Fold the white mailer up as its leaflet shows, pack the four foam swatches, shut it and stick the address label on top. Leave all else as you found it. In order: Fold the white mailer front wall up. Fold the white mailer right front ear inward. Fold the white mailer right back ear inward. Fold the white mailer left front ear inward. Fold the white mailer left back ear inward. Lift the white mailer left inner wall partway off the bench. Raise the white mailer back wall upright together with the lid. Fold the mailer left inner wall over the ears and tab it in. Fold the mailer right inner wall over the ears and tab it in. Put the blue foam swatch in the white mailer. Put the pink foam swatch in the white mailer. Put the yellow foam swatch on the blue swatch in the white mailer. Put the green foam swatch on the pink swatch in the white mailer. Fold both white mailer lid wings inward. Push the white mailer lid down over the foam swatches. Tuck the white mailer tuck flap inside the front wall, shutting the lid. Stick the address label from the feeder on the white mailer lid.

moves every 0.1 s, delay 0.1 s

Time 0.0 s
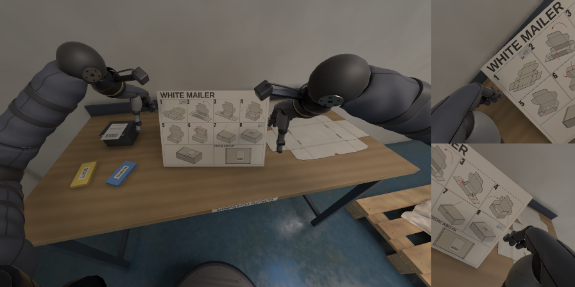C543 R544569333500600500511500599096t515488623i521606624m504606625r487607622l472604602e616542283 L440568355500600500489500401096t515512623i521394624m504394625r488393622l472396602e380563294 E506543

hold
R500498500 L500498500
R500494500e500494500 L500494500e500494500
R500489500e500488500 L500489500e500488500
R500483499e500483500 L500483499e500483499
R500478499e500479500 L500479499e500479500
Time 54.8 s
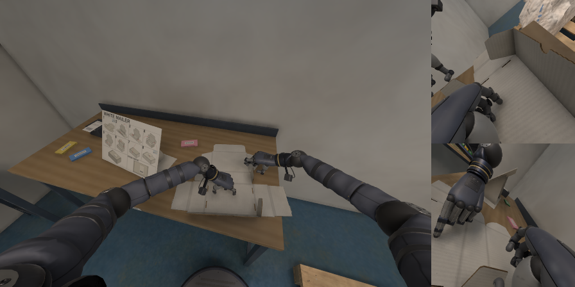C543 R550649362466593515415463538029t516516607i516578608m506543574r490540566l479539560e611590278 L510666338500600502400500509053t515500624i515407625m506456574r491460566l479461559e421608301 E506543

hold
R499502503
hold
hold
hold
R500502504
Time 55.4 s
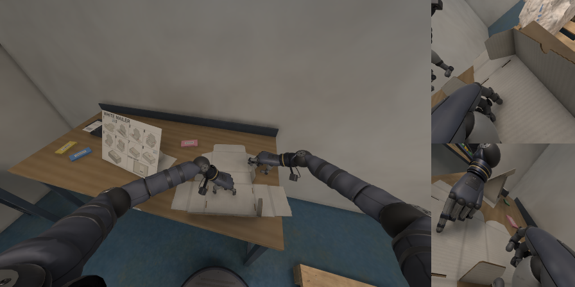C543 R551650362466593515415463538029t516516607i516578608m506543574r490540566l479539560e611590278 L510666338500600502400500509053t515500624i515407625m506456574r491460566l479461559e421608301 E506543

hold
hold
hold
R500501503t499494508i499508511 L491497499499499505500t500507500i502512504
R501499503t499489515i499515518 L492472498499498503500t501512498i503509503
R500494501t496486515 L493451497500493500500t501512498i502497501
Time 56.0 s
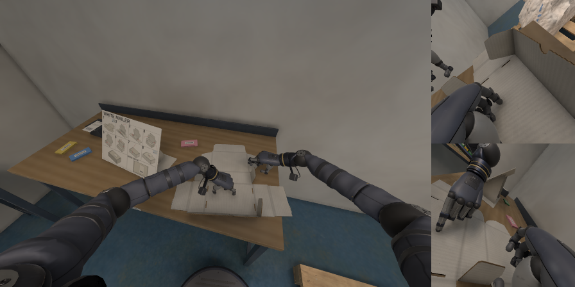C543 R551649362466593515415463538035t516513612i515583615m506543574r490540566l479539560e611590277 L508663336498600501400498508052t515503625i516415628m506456574r491460566l479461559e418606300 E506543

R500488497500499499500t498490509e506489501 L490447492500488498500t500507499i499483496
R499481488498497493500t503495504 L483462488501482497500i498479495
R496477477496493488500t502500501 L477479487501477498500i498484496
R488481465496489485500t501499500 L473490486501474498500
R479488456496486485500 L473493486501474497500
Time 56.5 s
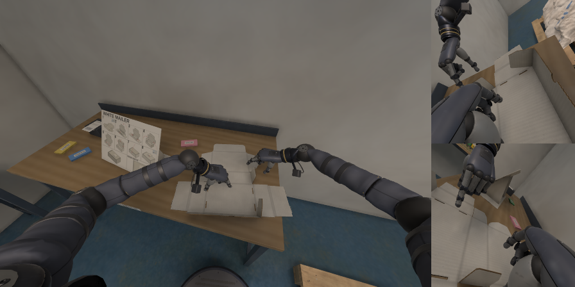C543 R550641355476597509409475533051t516502625i515593626m506543574r490540566l479539560e617578277 L500643332502600502403503477070t515513623i516397625m506456574r491460566l479461559e401603293 E506543

R470496455496485486500e501479508 L474493486501474497500
R465505460496486488500 L474492486501474497500
R461520472497488491500 L474493487501474497500
R461533484498491493500 L474495487501474497500
R473545492499495496500 L475497487503474497500
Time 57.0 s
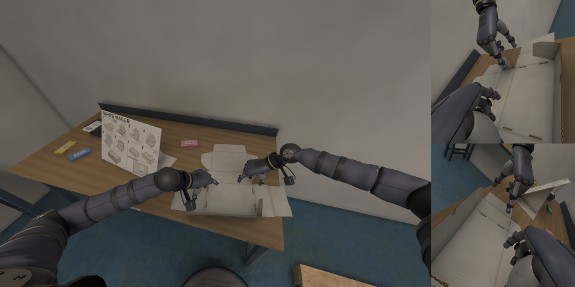C543 R533645335497600500401497510053t515500624i515593626m506543574r490540566l479539560e611575285 L486639325506600507425509435072t515513623i515395624m506456574r491460566l479461559e389605277 E506543

R487550496500498498500e481522508 L475501488506475496500
R497542498 L477508489510477494500e487506459
R499527500501500499500 L480515491513479493500
R499519500500500498500 L484521492514480493500
R499516500500500497500 L489525492514482494500
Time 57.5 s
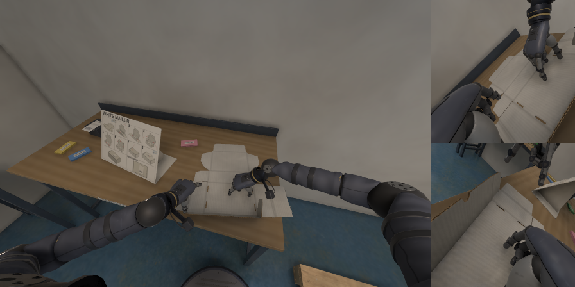C543 R527665334502600500400502507053t515500624i515593626m506543574r490540566l479539560e604584287 L474643320511596526461528412072t515513623i515394624m506456574r491460566l479461559e383610253 E506543

R501519500500500497500 L497532496512487496500
R502524499500500496500i499502499 L504535503509492498500
R503525500i499504499 L505525506
R503525500 L502511506501499500500
Ri499505500
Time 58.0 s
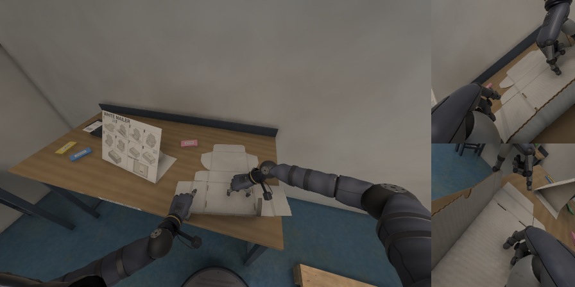C543 R526666336500600501400500507052t516500624i516590625m506543574r490540566l479539560e603586289 L473656320510590543478544413072t515513623i515394624m506456574r491460566l479461559e390618242 E506543

Ri499506500
R504524499498501493500t499502500i499507500
Ri498508500
Ri498508500 L500501505
Rt499502501i498509500 L499502507
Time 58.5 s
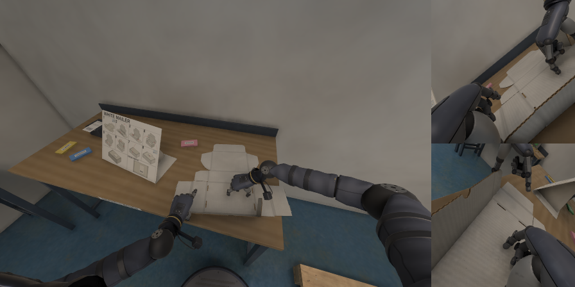C543 R526665336500600501400500507052t515500624i516590625m506543574r490540566l479539560e603586289 L473656320510590543478544413072t515513623i515394624m506456574r491460566l479461559e391618242 E506543

Ri498509500 L499503507e499499505
Ri498510500
Rt499501500
Rt499499500
Rt499505501i500496500m500500499r500500499l500500499
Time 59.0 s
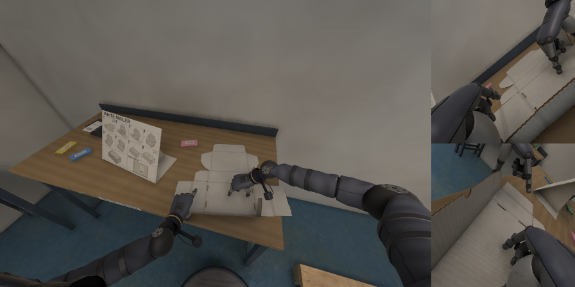C543 R527665336499600501400499507052t515501625i515594627m506543574r490540566l479539560e603586289 L473656321510590543478544413072t515513623i515394624m506456574r491460566l479461559e390618243 E506543

Rt500515501i501482501m500500497r500500497l500500497
Rt501524500i502474500 L501501504
Rt501530499i502468500m500500497r500500497l501500497
Rt501528499i502470500m500500497r500500497l501501498
Rt501521499i501474500m500500497l501501498
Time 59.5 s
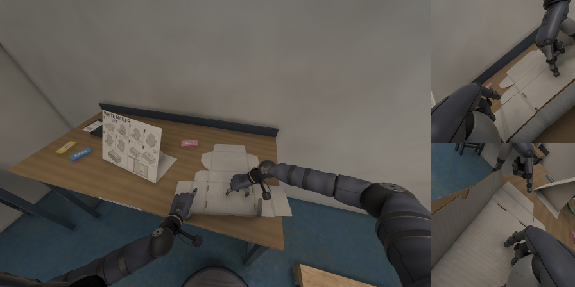C543 R526665336501600501400501507050t515504625i515595626m506543571r490540563l479539557e603585289 L474656321510590543478544413072t515513623i515394624m506456574r491460566l479461559e391618243 E506543

Rt501512499i501479500m500500497r500500497l500500498
Rt501504500i501485501m500500497l500500498
Rt501498500i501489500m500500497r500501497l500500498
Rt501495500i501492500m500500497l500501498
Rt500493500i500494500m500501498
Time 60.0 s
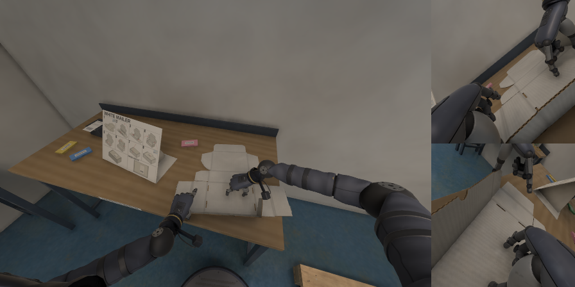C543 R525665336501600501400501507040t515514625i515593625m506543566r490540559l479540553e603585290 L474656321511590543478544413072t515513623i515394624m506456574r491460566l479461559e391618243 E506543

Rt500491500i500495501m500501500r500501500l500500501
Ri500496501m500500502r500501502
Rt500490500i500497501m500500504r500500503l500499503
Rt500489500m500500504r500500503
Rm500500503r500499503l501499502
Ri500497501m500500503l501500502
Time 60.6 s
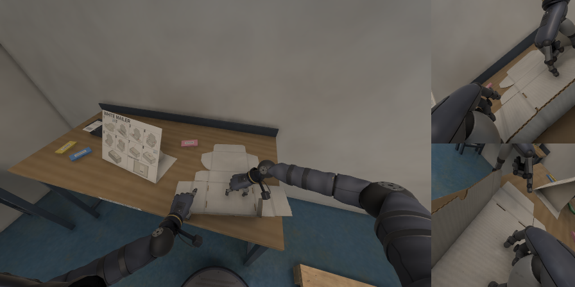C543 R526665336502600501400501507040t515514624i515594625m506544569r490541561l478540555e603585290 L474656321511590543478544413072t515513623i515394624m506456574r491460566l479461559e391618243 E506543

Rt500488500i500498501r500500502
Rm500500502
Rl500500501
Rm500500501r500500501
Rl500499501
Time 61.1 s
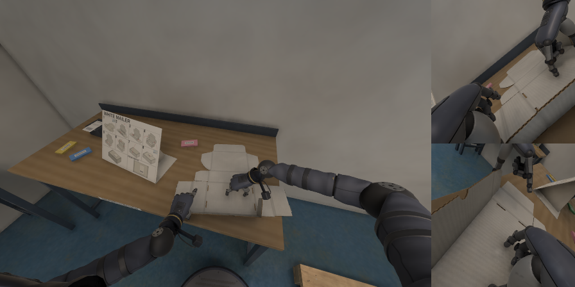C543 R526665336501600501400501507045t515509624i515595625m506544572r490541564l479540557e603585289 L474656321510590543478544413072t515513623i515394624m506456574r491460566l479461559e391618243 E506543

Rm500500501
hold
Ri500497501r500500501l500500501
hold
hold
Rt501497500
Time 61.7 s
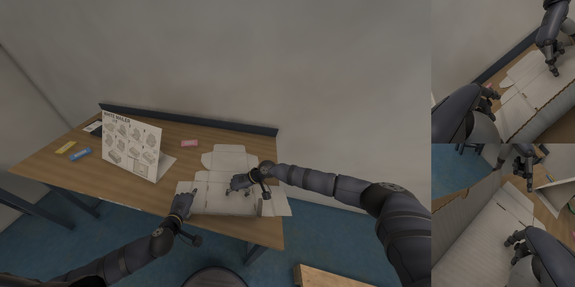C543 R526666336501600501400501507052t515503624i515597625m506544573r490541565l479539559e603585289 L474656321510590543478544413072t515513623i515394624m506456574r491460566l479461559e391618243 E506543

hold
hold
hold
Rm500500501
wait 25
L500504514498501499500
L500506525497502497500
L501502530495503494500
L504496530492504493500t500499500
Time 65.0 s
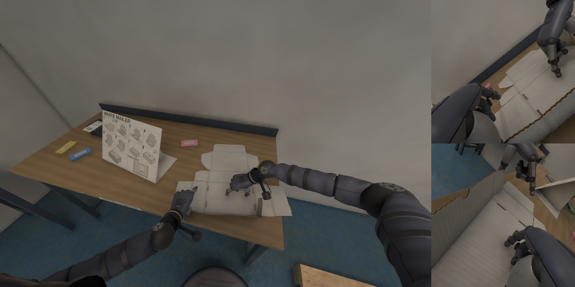C543 R526666336501600501400501507052t514503624i515596625m506544574r490541565l479539559e603585289 L474657327514590540478542412072t515513623i515394624m506456574r491460566l479461559e390617249 E506543

L508493530490504493500
L512494528490503493500
L517497525489502493500
L521499521488502495500e511498534
L525500517488501497500t500498501e517501533
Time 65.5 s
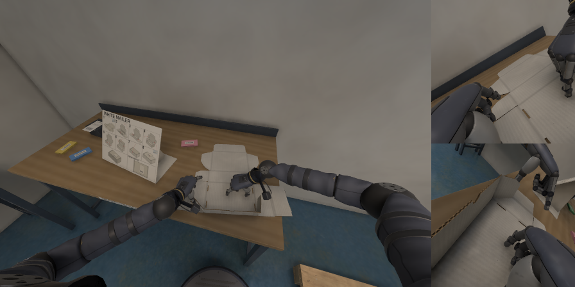C543 R526666336501600501400501507052t515503624i515596625m506544574r490541565l479539559e603585289 L481654339528593523477529407072t515513622i515394624m506456574r491460566l479461559e393615266 E506543

L527502513489499500500e523506528
L528505507490497503500t501498501
L528507501491495506500
L527509495493494508500t502498500
L524510491495493510500
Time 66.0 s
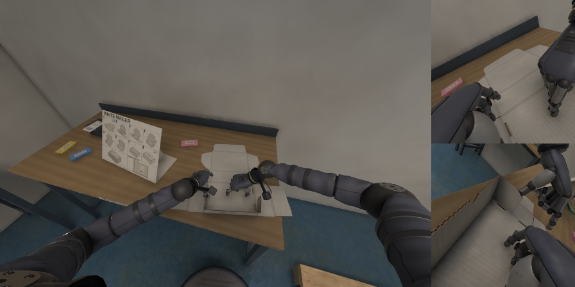C543 R526666336501600501400501507052t515503624i515596625m506544574r490541565l479539559e603585289 L495655340523597507481511402071t514512623i515394624m506456574r491460566l479461559e409621277 E506543

L520512486497493511500
L516512485498494510500t502501500
L509508491498496506500t503501500
L501503502499499502500t501491503i500509502
L490496516499503499500t500485501i500517500
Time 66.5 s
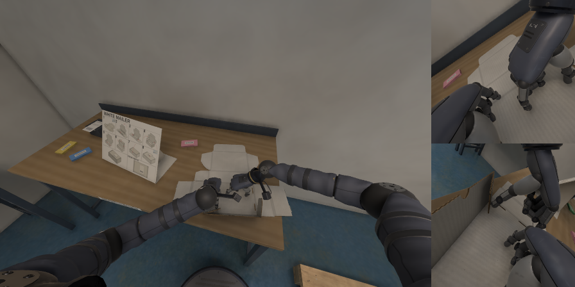C543 R526666336501600501400501507052t515503624i515597625m506544574r490541565l479539559e603585289 L502659333508600504489505401069t516510623i515395624m506456574r491460566l479461559e421625277 E506543

L481490528499507497500t499485497i500516497e477484513
L475487532497512498500i500512490e469477518
L472489530495517500500t500493491i501511484
L475497529495522502500t501490485i500504492
L479507530497525504500t500495490i500503492
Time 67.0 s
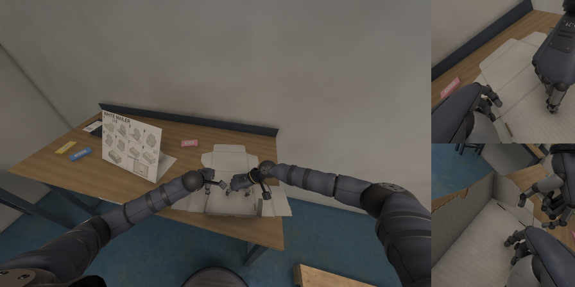C543 R526666336501600501400501507052t515503624i515596625m506544574r490541565l479539559e603585289 L492654344509600499473501404040t516492620i516418615m506456574r491460566l479461559e410617284 E506543

L481514530498526505500t500496492i500502497
L482516528499527505500t499500500i500502499
L483515526501527502500t499495499i500504500m500500498r499499498l500500499
L483514524503526499500t500498499i500501499m500500499r499500500l500501500
L483514522505526497500t500496498i500503498m500500498r500500499l500500499
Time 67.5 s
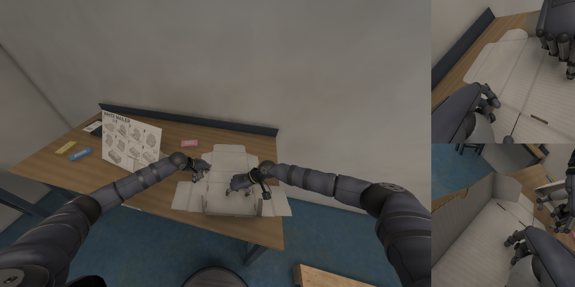C543 R526666336501600501400501507052t515503624i515596625m506544574r490541565l479539559e603585289 L481659358500600495431496428030t516485609i516423609m506456574r490460565l479461559e403605293 E506543

L484514520505525496500t501501498i500498499m500500501r500500501l500500501
L488519516504519497500r500500501
L494521511503512498500
L498516505
hold
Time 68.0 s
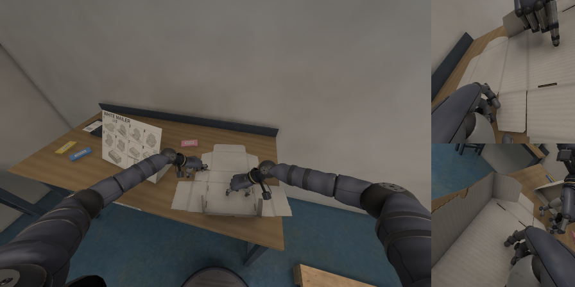C543 R526666336501600501400501507052t515503624i515596625m506544574r490541565l479539559e603585289 L474668366505600502409505459029t516484607i516422607m506456574r490460566l478461560e405603296 E506543

L500503503
hold
L501504503
L503508502
L506512502499501500500
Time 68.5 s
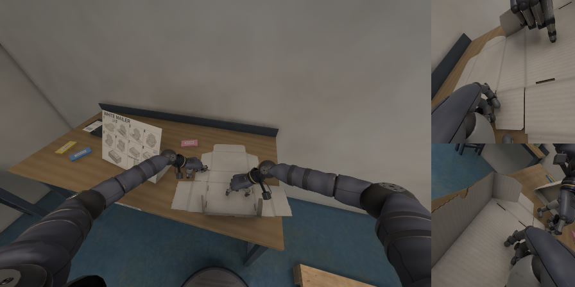C543 R526666336501600501400501507052t515503624i515596625m506544574r490541565l479539559e603585289 L475668366504600502409505459029t516484607i516422607m506456574r490460566l478461560e405604296 E506543

L508510502
L508505502
L506504502501500498500
L506504502502500495500
L505501501504500489500
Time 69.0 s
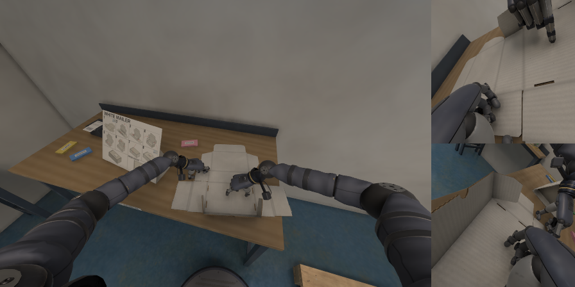C543 R526666336501600501400501507052t514503624i515596625m506544574r490541565l479539559e603586289 L477670366508600504409508460030t515485607i516422607m506456574r490460566l478461560e407605296 E506543

L504499501506500484500
L502496501508500480500
L502494501509500479500
L502492502507500485500t502497499
L505490503503500493500t503497499
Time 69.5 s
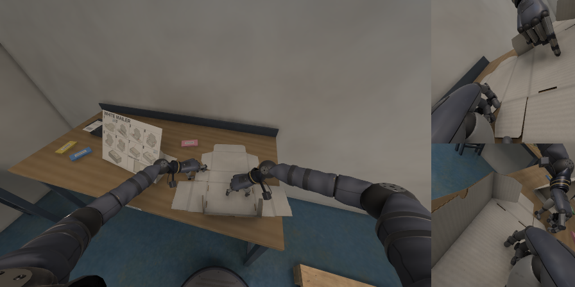C543 R526666336501600501400501507052t515502624i515596625m506544574r490541565l479539559e604586289 L478666366537592516416540464031t514485607i516422607m506456574r490460566l478461560e404613285 E506543

L510489503497500505500t503497499
L515489503492500515500
L518489503489500520500t503497499
L517491503489500520500
L506494503494499512500t503496499e502483518
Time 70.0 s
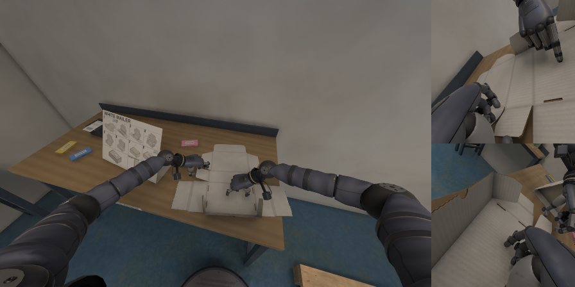C543 R526666336501600501400501507053t514502624i515596625m506544574r490541565l479539559e604586289 L480660366516598507410518461030t515485607i516422607m506456574r490460566l478461560e403605293 E506543

L493500503499499502500t503497499
R507524498 L484515504502499496500
L484527504502500494500t499501500
L494529503502500494500t498502501
R506524498 L504522503502500496500t498502501
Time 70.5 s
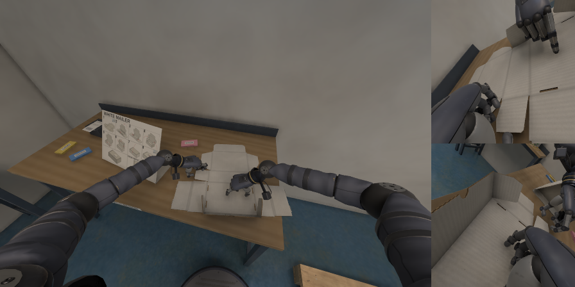C543 R526666336501600501400501507052t515503624i515597625m506544574r490541565l479539559e604585289 L476666366517598507410518460028t517482606i516422607m506456574r490460566l478461560e402605293 E506543

L511513502501500498500
L516503502t500501500
L515490502500500498500
L512479503502500495500
R507524498 L514475503503500493500
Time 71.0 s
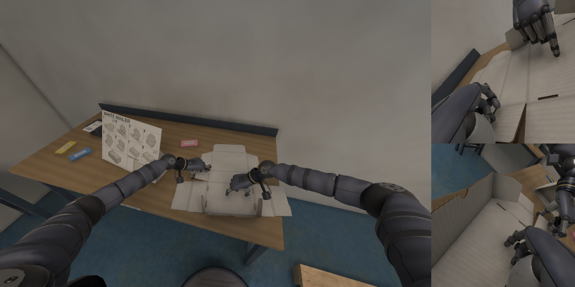C543 R526666336501600501400501507052t515503624i515596625m506544574r490541565l479539559e603585289 L482664366522597510411524461030t516484607i516422607m506456574r490460566l478461560e404606293 E506543

L516478501502500493500
L511487502501500496500
hold
hold
hold
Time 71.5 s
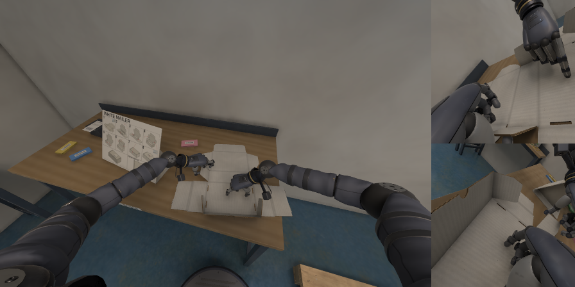C543 R526666336501600501400501507052t515503624i515597625m506544574r490541565l479539559e603585289 L487657365528595513413531462030t516484607i516422607m506456574r490460566l478461560e403606292 E506543

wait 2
L501504502
hold
Lt500499499
L501503503
hold
L502502503
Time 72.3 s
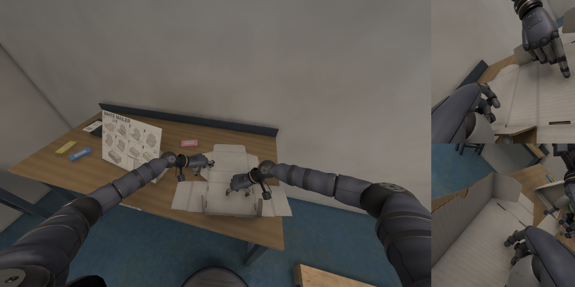C543 R526666336501600501400501507052t515503624i515597625m506544574r490541565l479539559e603585289 L487657365528595512413531462029t516483607i516422607m506456574r490460566l478461560e403606292 E506543

L510497502501500497500
L521491502502500494500
L527492501502500494500t500501500e508503503
L530496502502500495500
L531503502501500496500
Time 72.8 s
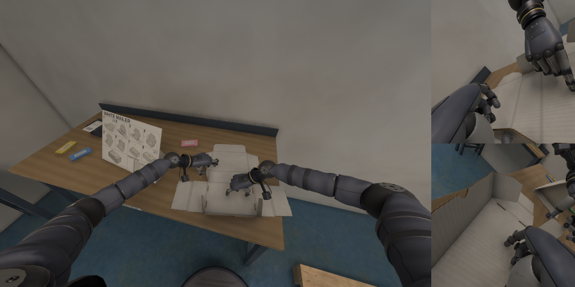C543 R526666336501600501400501507052t515503624i515597625m506544574r490541565l479539559e603585289 L494654364534593515415537463029t516483607i516422607m506456574r490460566l478461560e405607293 E506543

L530510501501499498500
L527517501499499501500
L525522502498500504500
L521526503497500506500
L516528503497500506500
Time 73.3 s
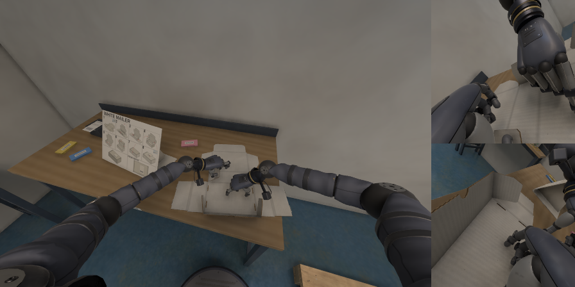C543 R526666336501600501400501507052t515503624i515597625m506544574r490541565l479539559e603585289 L511660363534593515415537463029t516484607i516422607m506456574r490460566l478461560e419611296 E506543

L508519503498500504500
L501506503
L490489503500500498500
L479473504502500495500t500501500
L468469505
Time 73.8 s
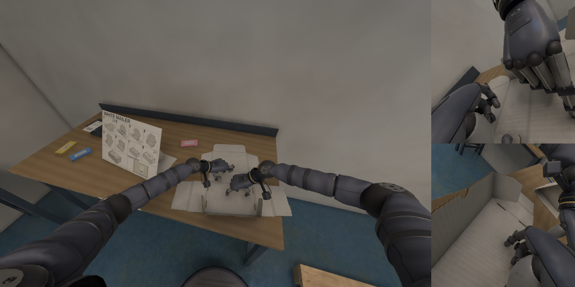C543 R526666336501600501400501507052t515503624i515597625m506544574r490541565l479539559e603585289 L511661363532594514414535462029t516484607i516422607m506456574r490460566l478461560e416611296 E506543

L462475505500500498500
L457485506
L454493507499500500500e470488490
L451503505497501505500
L450512502495502511500
